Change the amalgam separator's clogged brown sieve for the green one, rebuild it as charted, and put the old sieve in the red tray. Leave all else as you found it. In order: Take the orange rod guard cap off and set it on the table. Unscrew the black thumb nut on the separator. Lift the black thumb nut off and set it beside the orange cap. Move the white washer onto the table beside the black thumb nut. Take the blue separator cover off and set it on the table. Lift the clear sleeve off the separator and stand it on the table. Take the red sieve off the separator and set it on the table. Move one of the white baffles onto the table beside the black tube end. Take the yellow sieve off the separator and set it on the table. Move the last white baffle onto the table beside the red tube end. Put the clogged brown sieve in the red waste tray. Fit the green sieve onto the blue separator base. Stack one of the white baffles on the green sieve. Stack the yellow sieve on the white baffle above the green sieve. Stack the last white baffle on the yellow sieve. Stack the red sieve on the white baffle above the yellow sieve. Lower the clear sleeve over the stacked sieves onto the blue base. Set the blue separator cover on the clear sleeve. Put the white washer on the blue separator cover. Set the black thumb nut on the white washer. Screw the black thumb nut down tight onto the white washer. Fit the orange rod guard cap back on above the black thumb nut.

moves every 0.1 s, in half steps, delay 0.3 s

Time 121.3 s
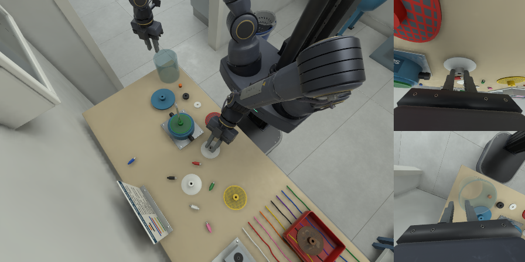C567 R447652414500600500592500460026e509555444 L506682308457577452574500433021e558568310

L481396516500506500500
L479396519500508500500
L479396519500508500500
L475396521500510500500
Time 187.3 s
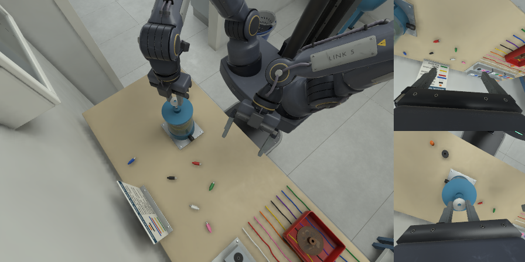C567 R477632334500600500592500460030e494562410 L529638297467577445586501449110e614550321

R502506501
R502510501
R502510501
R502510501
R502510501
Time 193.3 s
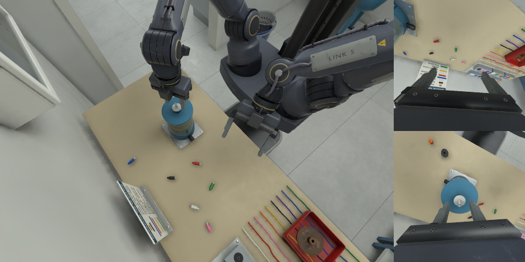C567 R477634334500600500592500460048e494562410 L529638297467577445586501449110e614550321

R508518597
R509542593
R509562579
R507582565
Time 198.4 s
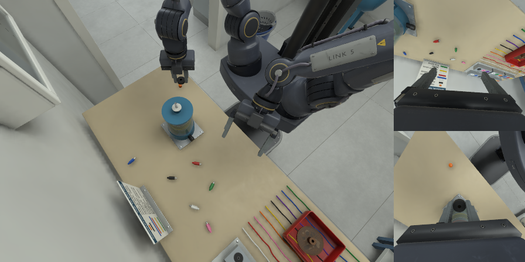C567 R480643364500600500600500501030e504556433 L529638297467577445586501449110e613550321

R499456457499462502500
R499468454499462502500
R497480453500464500500
R497490450500464500500
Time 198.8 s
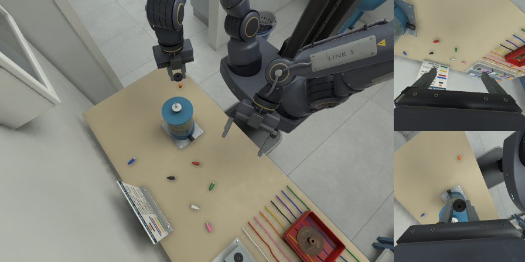C567 R479629356500600500596500528030e502556430 L529638297467577445586501449110e613550321

R498494449499464502500
R498496449499462502500
R498500452500464500500
R499508460500472500500e473524463
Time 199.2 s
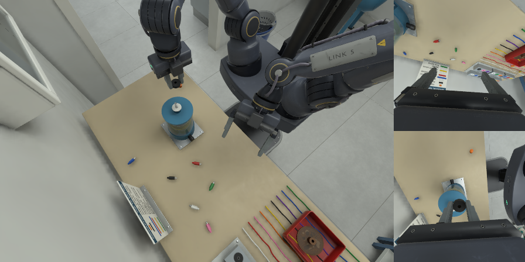C567 R478625345500600500584500554030e496559422 L529638297467577445586501449110e614550321

R498516472499480502500
R498524486500488500500
R501524496
R502516501
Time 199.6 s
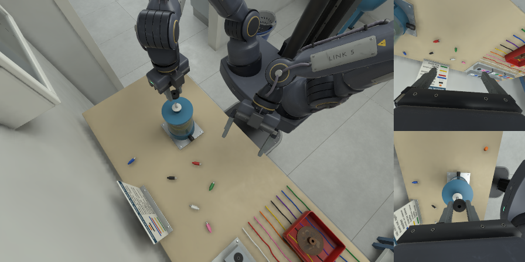C567 R477626335500600500569500572030e491564413 L529638297467577445586501449110e614550321

R502504501499500502500
hold
R502498501
hold
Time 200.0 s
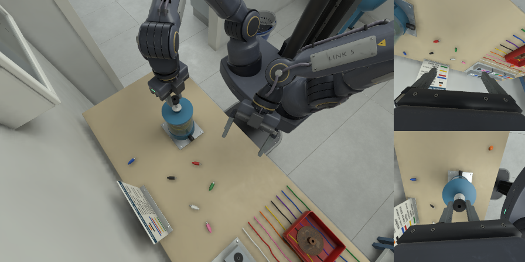C567 R477631334500600500567500575030e489565411 L529638297467577445586501449110e614550321

R502504501
R503508502
R503510502
R502510501
R502512501
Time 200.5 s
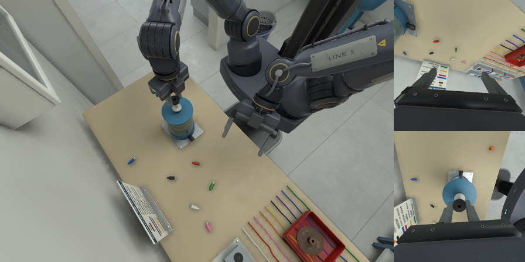C567 R477631334500600500566501575030e489565411 L529638297467577445586501449110e614550321

R502512501
R502510501
R500508503
R500508503
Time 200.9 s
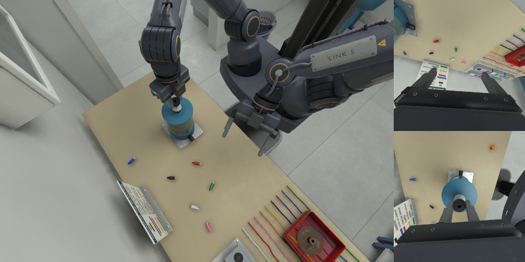C567 R477634334500600500566500575030e488566411 L529638297467577445586501449110e614550321

R502510501
R502512501
R502510501
hold
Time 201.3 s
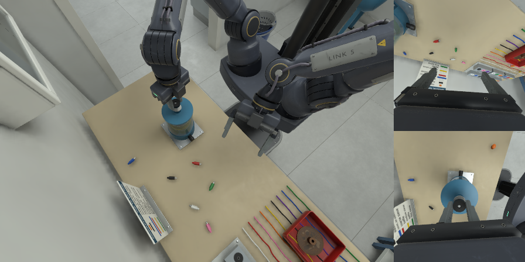C567 R477636334500600500566501575030e488566411 L529638297467577445586501449110e614550321

hold
R502500501500546500500
R503500502500592500500
R503500502500608500500
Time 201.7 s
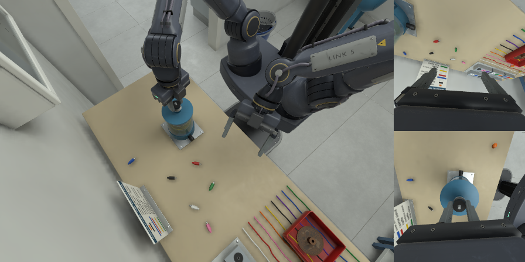C567 R477638334500600500566500575030e487567411 L529638297467577445586501449110e614550321

R503500502500610500500
R503500502500612500500
R503500502500614500500
R502500501500610500500
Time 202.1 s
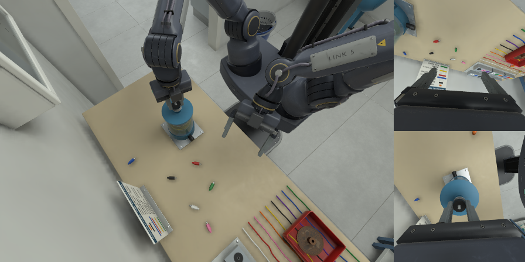C567 R477638334500600500595500530030e491564410 L529638297467577445586501449110e614550321

R502500501500612500500e513494492
R502500501500612500500
R502500501500610500500
R502500501500610500500
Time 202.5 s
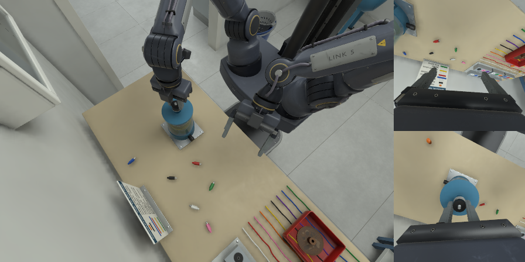C567 R477638334500600500586500449030e496561408 L529638297467577445586501449110e614550321

R502500501500610500500
R502500501500612500500
R500500500500612500500
R500500500500614500500
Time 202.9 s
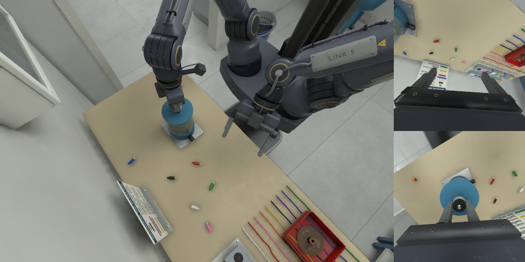C567 R477638334500600500530500405030e499559406 L529638297467577445586501449110e614550321

R500502500500610500500
R500502500500610500500
R500502500500614500500
R500502500500610500500e514496491
